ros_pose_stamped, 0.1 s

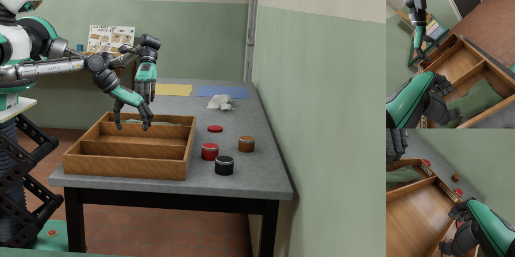R 563 -270 952, 0 5 -100, 96 27 1, 60, tips 15 9 124, 21 84 125, 4 84 125, -13 85 121, -28 87 110. L 543 -12 966, 0 4 -100, 1 100 4, 39, tips 15 -20 124, 21 -74 126, 4 -74 125, -12 -74 121, -28 -75 109. Base. Camera 819 -1393 1325, -6 95 -32, 100 7 3
right_pose: {position: {x: 0.5631, y: -0.2696, z: 0.9519}, orientation: {x: -0.605, y: -0.796, z: -0.022, w: 0.017}}
right_gripper: {position: 0.0602}
right_thumb: {thumb_x: 0.0149, thumb_y: 0.0091, thumb_z: 0.1240}
right_index: {index_x: 0.0213, index_y: 0.0844, index_z: 0.1255}
right_middle: {middle_x: 0.0039, middle_y: 0.0842, middle_z: 0.1254}
right_ring: {ring_x: -0.0129, ring_y: 0.0847, ring_z: 0.1214}
right_little: {little_x: -0.0277, little_y: 0.0865, little_z: 0.1096}
left_pose: {position: {x: 0.5429, y: -0.0120, z: 0.9659}, orientation: {x: 0.004, y: 1.000, z: 0.019, w: 0.002}}
left_gripper: {position: 0.0386}
left_thumb: {thumb_x: 0.0150, thumb_y: -0.0199, thumb_z: 0.1241}
left_index: {index_x: 0.0206, index_y: -0.0736, index_z: 0.1255}
left_middle: {middle_x: 0.0037, middle_y: -0.0735, middle_z: 0.1252}
left_ring: {ring_x: -0.0123, ring_y: -0.0740, ring_z: 0.1212}
left_little: {little_x: -0.0275, little_y: -0.0755, little_z: 0.1089}
base: {forward: 0.0000, left: 0.0000, turn_left: 0.000}

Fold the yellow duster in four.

right_pose: {position: {x: 0.5594, y: -0.2648, z: 0.9530}, orientation: {x: -0.607, y: -0.795, z: -0.022, w: 0.017}}
right_gripper: {position: 0.0488}
right_thumb: {thumb_x: 0.0149, thumb_y: 0.0151, thumb_z: 0.1240}
right_index: {index_x: 0.0213, index_y: 0.0764, index_z: 0.1255}
right_middle: {middle_x: 0.0039, middle_y: 0.0757, middle_z: 0.1254}
right_ring: {ring_x: -0.0129, ring_y: 0.0762, ring_z: 0.1214}
right_little: {little_x: -0.0277, little_y: 0.0795, little_z: 0.1096}
left_pose: {position: {x: 0.5399, y: -0.0078, z: 0.9665}, orientation: {x: -0.022, y: 1.000, z: 0.018, w: 0.001}}
left_gripper: {position: 0.0385}
left_thumb: {thumb_x: 0.0148, thumb_y: -0.0192, thumb_z: 0.1240}
left_index: {index_x: 0.0207, index_y: -0.0736, index_z: 0.1256}
left_middle: {middle_x: 0.0036, middle_y: -0.0736, middle_z: 0.1252}
base: {forward: 0.0001, left: -0.0001, turn_left: 0.000}
